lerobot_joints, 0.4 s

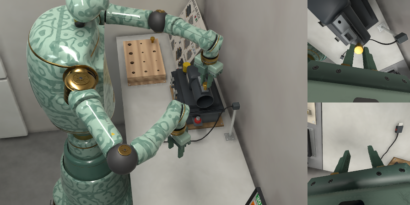R joints 84 68 -91 122 110 -99 51, 387 -309 181, 1 -1 -100, -55 84 -1, 46. L joints 89 -6 -71 53 118 -127 -36, 540 -43 275, -1 0 -100, 67 -74 0, 22. Torso joints 363. Base. Camera 245 -1229 1397, 4 70 -72, 100 -7 -1
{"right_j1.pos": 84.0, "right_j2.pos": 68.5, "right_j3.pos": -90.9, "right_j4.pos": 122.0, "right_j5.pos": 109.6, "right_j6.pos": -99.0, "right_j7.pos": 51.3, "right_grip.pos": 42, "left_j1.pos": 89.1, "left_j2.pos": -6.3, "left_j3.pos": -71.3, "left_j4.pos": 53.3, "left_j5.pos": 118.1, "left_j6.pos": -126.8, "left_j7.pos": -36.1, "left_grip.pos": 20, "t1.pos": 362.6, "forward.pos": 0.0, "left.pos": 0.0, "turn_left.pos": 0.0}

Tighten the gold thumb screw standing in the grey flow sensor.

{"right_j1.pos": 84.0, "right_j2.pos": 68.5, "right_j3.pos": -90.9, "right_j4.pos": 122.1, "right_j5.pos": 109.5, "right_j6.pos": -99.0, "right_j7.pos": 51.4, "right_grip.pos": 42, "left_j1.pos": 85.2, "left_j2.pos": -7.5, "left_j3.pos": -63.6, "left_j4.pos": 54.1, "left_j5.pos": 114.4, "left_j6.pos": -133.6, "left_j7.pos": -83.0, "left_grip.pos": 0, "t1.pos": 362.6, "forward.pos": -0.1, "left.pos": 0.0, "turn_left.pos": 0.0}
